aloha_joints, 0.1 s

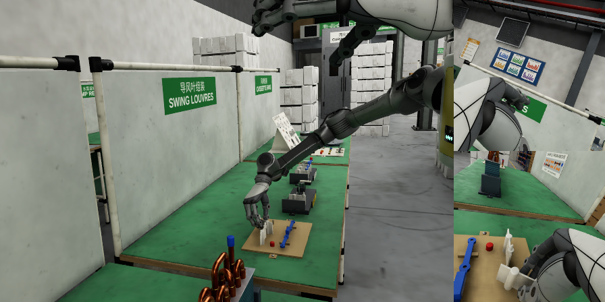R joints 31 65 -61 69 -45 42 116, 576 -372 41, -17 26 -95, 75 66 4, 14, tips 16 35 135, 26 65 135, 7 66 135, -11 44 71. L joints 23 54 34 118 -107 65 -121, 556 345 607, 57 -75 -33, -81 -43 -40, 104, tips 9 10 133, 25 -112 135, 6 -113 135, -11 -113 131. Torso joints 816. Base. Camera 635 777 557, 5 -98 -21, -100 -4 -5
[0.405, 0.938, 0.594, 2.062, -1.874, 1.140, -2.111, 1.00, 0.009, 0.010, 0.133, 0.025, -0.112, 0.135, 0.006, -0.113, 0.135, -0.011, -0.113, 0.131, 0.548, 1.137, -1.061, 1.205, -0.790, 0.740, 2.023, 0.13, 0.016, 0.035, 0.135, 0.026, 0.065, 0.135, 0.007, 0.066, 0.135, -0.011, 0.044, 0.071, 0.816, 0.000, 0.000, 0.000]

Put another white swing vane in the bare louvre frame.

[0.406, 0.938, 0.594, 2.062, -1.874, 1.140, -2.110, 1.00, 0.009, 0.010, 0.133, 0.025, -0.112, 0.135, 0.006, -0.113, 0.135, -0.011, -0.113, 0.131, 0.547, 1.137, -1.061, 1.205, -0.789, 0.741, 2.022, 0.04, 0.017, 0.040, 0.134, 0.026, 0.060, 0.135, 0.007, 0.061, 0.135, -0.011, 0.044, 0.071, 0.816, 0.000, 0.000, 0.000]
